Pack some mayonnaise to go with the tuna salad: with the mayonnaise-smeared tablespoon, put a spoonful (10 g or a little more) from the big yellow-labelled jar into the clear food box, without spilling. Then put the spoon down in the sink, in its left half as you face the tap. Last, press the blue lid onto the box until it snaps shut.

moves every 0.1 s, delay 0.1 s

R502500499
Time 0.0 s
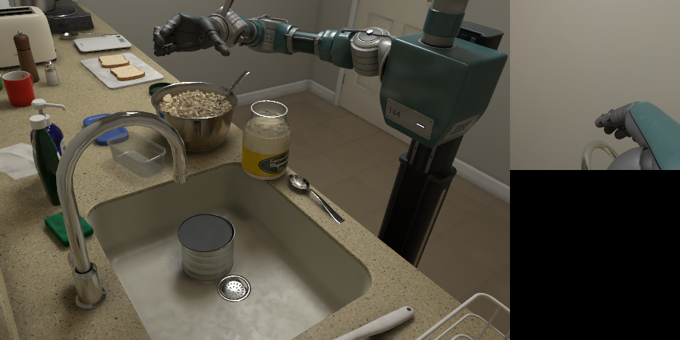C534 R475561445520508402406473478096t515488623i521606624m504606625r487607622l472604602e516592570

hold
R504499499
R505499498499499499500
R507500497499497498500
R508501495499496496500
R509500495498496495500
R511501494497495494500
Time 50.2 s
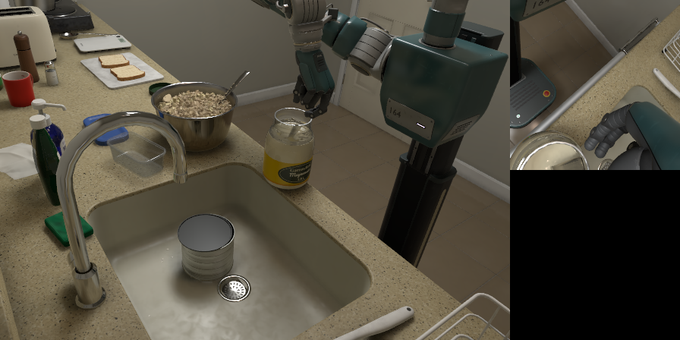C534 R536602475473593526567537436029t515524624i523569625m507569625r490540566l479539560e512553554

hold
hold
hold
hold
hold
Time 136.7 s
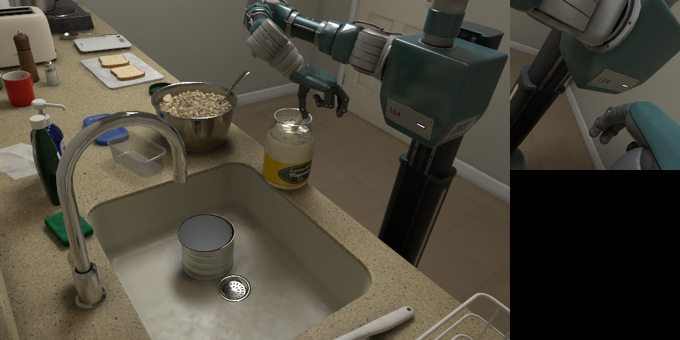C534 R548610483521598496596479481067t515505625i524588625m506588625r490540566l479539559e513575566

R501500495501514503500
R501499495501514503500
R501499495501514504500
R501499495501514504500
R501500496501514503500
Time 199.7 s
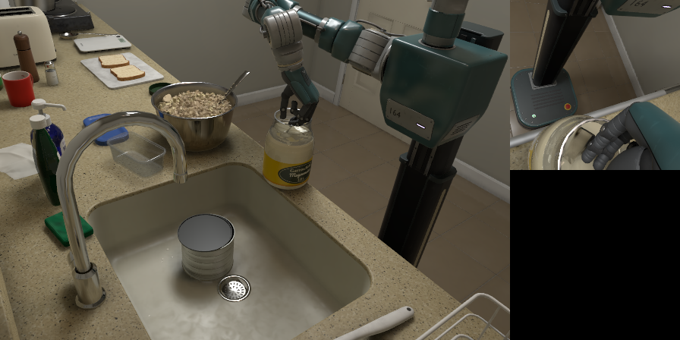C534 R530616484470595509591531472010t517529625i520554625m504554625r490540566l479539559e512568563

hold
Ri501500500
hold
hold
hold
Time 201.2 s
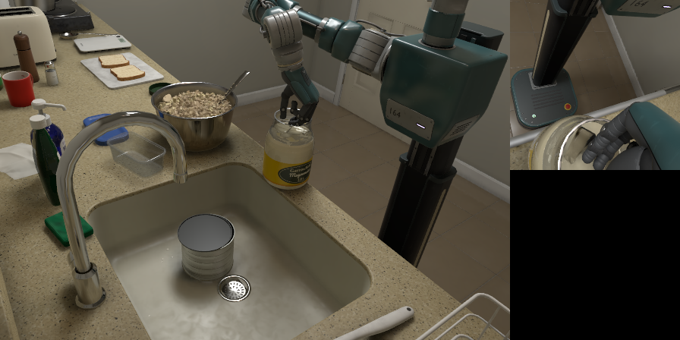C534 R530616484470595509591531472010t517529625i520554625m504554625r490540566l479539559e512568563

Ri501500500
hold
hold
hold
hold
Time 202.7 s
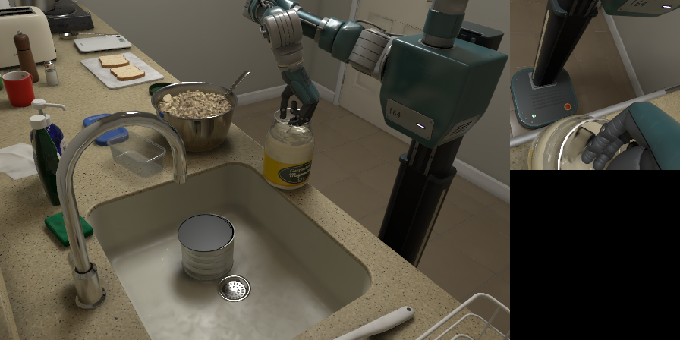C534 R530616484470595509591531472010t517529625i521553625m504554625r490540566l479539559e512568563

Ri500501500
hold
hold
Ri500502500
Ri500501500
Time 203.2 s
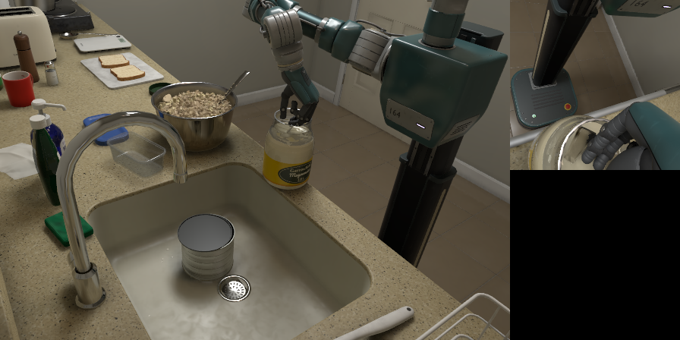C534 R530616484470595509591531472010t517529625i521554625m504554625r490540566l479539559e512568563

hold
hold
hold
hold
hold
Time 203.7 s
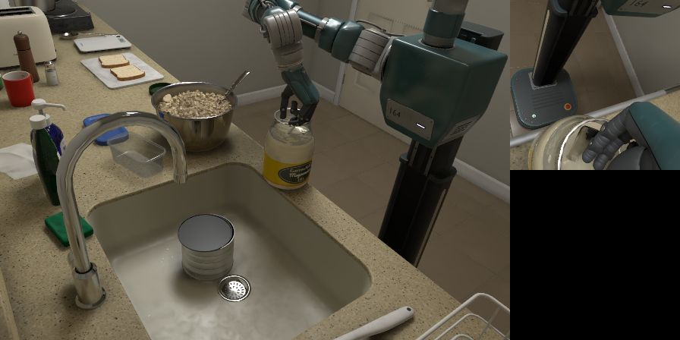C534 R530616484470595509591531472010t517529625i521555625m504554625r490540566l479539559e512568563

hold
hold
hold
hold
hold
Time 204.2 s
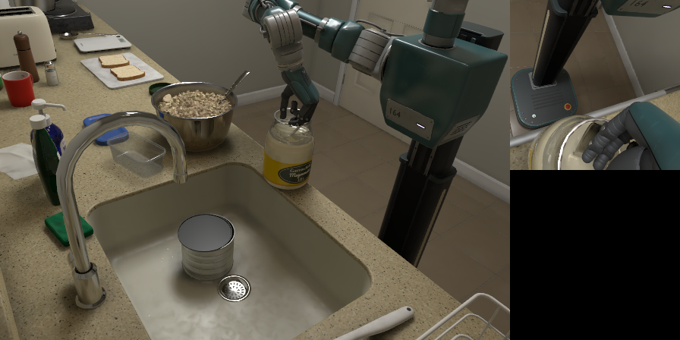C534 R530616484470595509591531472010t517529625i521555625m504554625r490540566l479539559e512568563

hold
hold
hold
hold
hold
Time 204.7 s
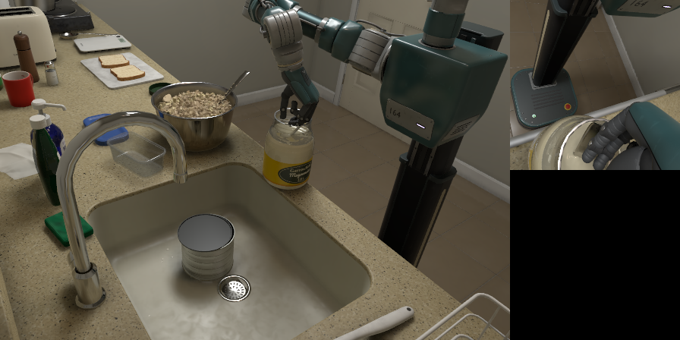C534 R530616484470595509591531472010t517529625i521555625m504554625r490540566l479539559e512568563

hold
hold
hold
hold
hold
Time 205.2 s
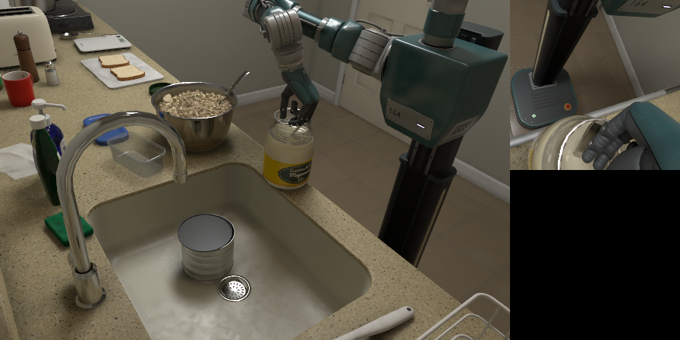C534 R530616484470595509591531472010t517529625i521555625m504554625r490540566l479539559e512568563

hold
hold
hold
hold
hold
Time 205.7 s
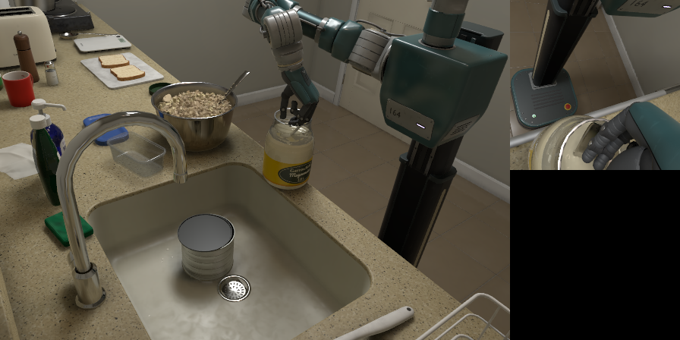C534 R530616484470595509591531472010t517529625i521555625m504554625r490540566l479539559e512568563

hold
hold
hold
hold
hold
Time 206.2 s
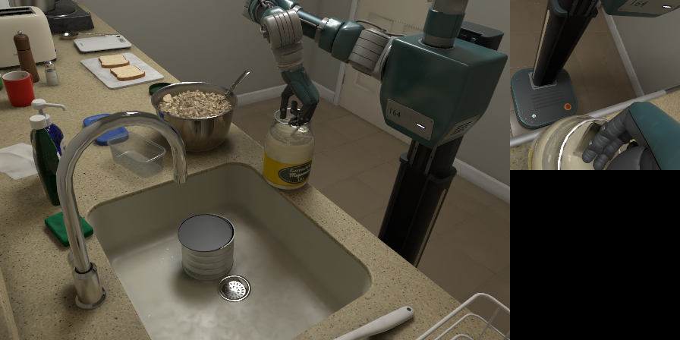C534 R530616484470595509591531472010t517529625i521555625m504554625r490540566l479539559e512568563

hold
hold
hold
hold
hold
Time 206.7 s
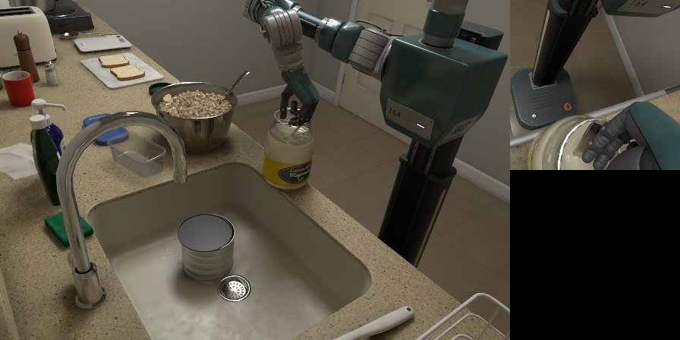C534 R530616484470595509591531472010t517529625i521555625m504554625r490540566l479539559e512568563

hold
hold
hold
hold
hold
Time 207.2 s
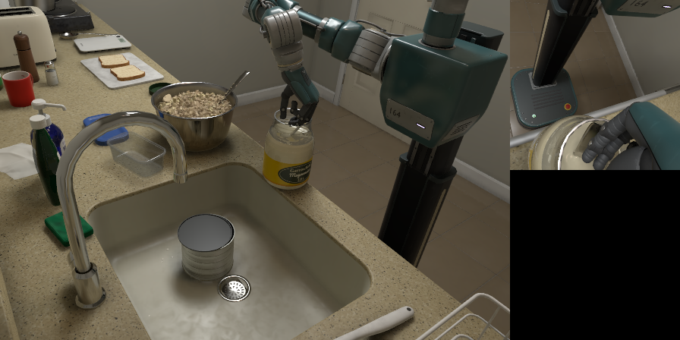C534 R530616484470595509591531472010t517529625i521555625m504554625r490540566l479539559e512568563

hold
hold
hold
hold
hold
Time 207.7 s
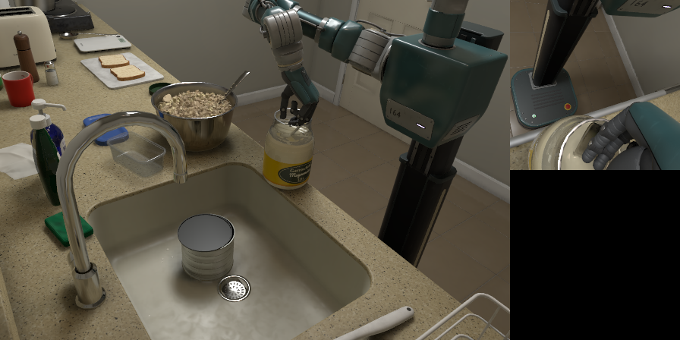C534 R530616484470595509591531472010t517529625i521555625m504554625r490540566l479539559e512568563

hold
hold
hold
hold
hold
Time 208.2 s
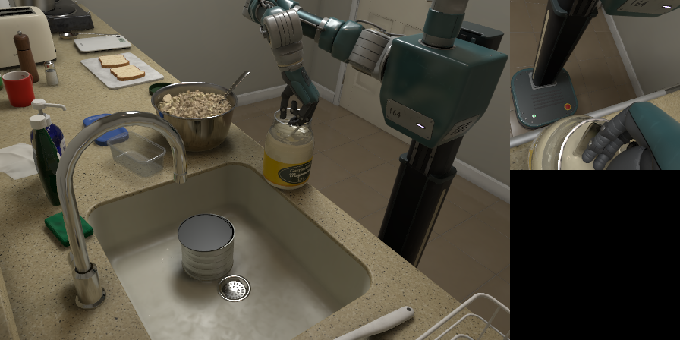C534 R530616484470595509591531472010t517529625i521555625m504554625r490540566l479539559e512568563

hold
hold
hold
R501494500499499498500
R500489500498498496500
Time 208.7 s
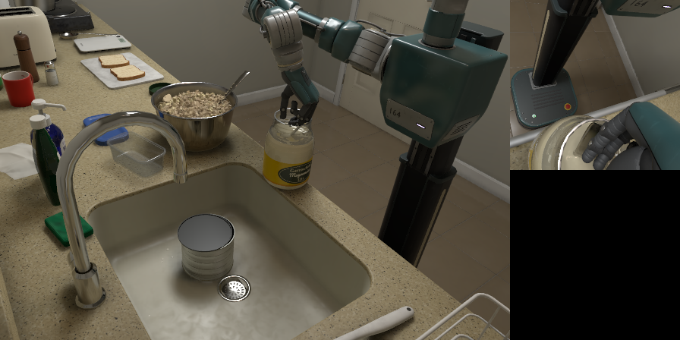C534 R530615484471595509591530473010t517529625i521555625m504554625r490540566l479539559e512568563

R501485500498497493500
R504484500498496490500
R508487500497494488500
R512492500497493486500
R515495499497493485500
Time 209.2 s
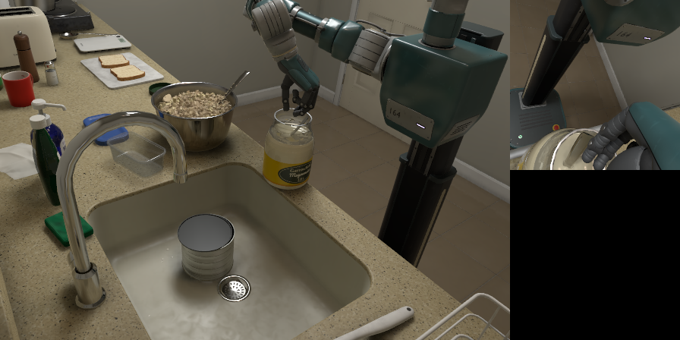C534 R533609485490599502597511480010t517529625i521555625m504554625r490540566l479539559e513569564

R515495499497493486500
R513496499498494488500
R510497499499495491500
R506498499499497495500
hold
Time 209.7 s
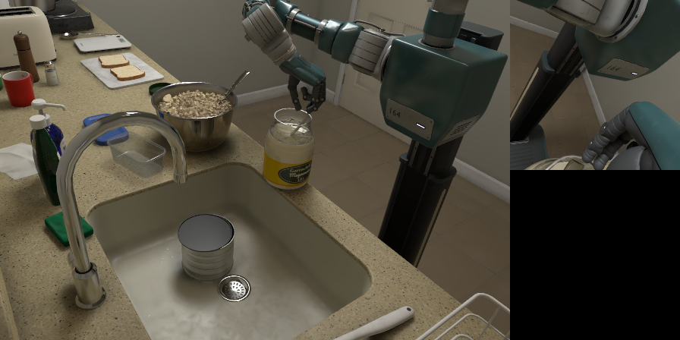C534 R539607484509600499599491490010t517529625i521555625m504554625r490540566l479539559e512571563

hold
hold
hold
hold
hold
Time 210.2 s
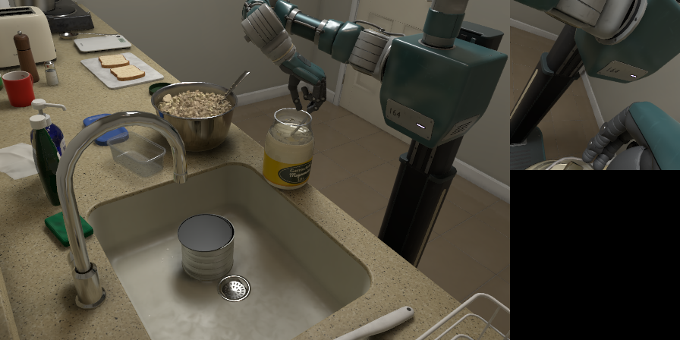C534 R539607484509600499599491490010t517529625i521555625m504554625r490540566l479539559e512571563

hold
hold
hold
hold
hold
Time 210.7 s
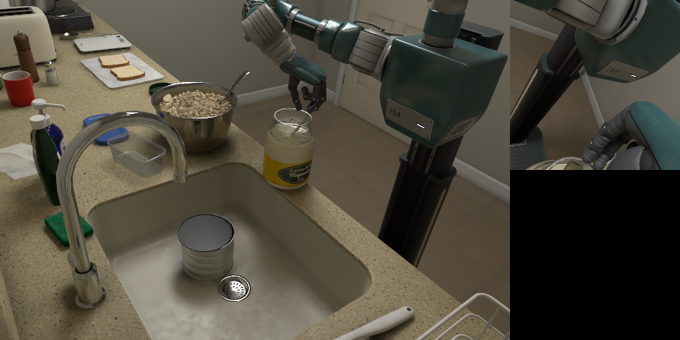C534 R539607484509600499599491490010t517529625i521555625m504554625r490540566l479539559e512571563

hold
hold
hold
hold
hold
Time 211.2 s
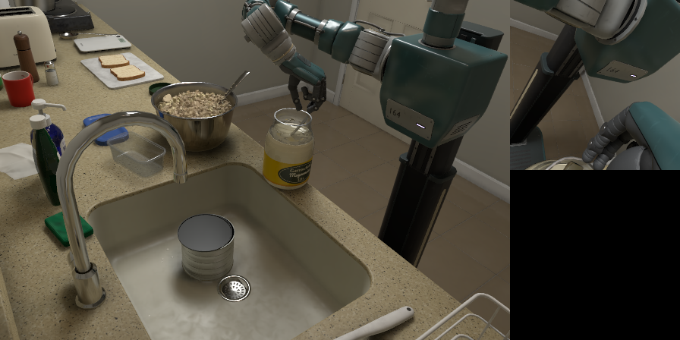C534 R539607484509600499599491490010t517529625i521555625m504554625r490540566l479539559e512571563

hold
hold
hold
hold
hold
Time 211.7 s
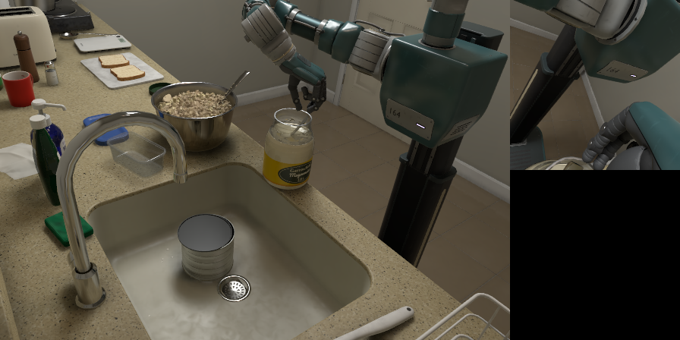C534 R539607484509600499599491490010t517529625i521555625m504554625r490540566l479539559e512571563

hold
hold
hold
hold
hold
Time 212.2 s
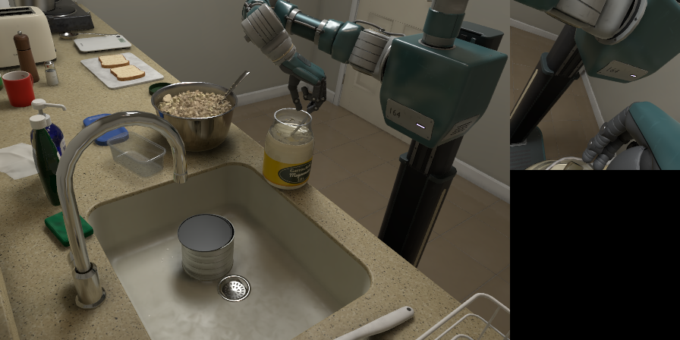C534 R539607484509600499599491490010t517529625i521555625m504554625r490540566l479539559e512571563

hold
hold
hold
hold
hold
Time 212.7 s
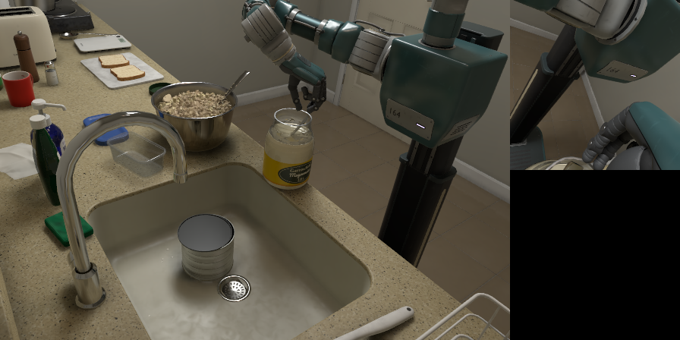C534 R539607484509600499599491490010t517529625i521555625m504554625r490540566l479539559e512571563

hold
hold
hold
hold
hold
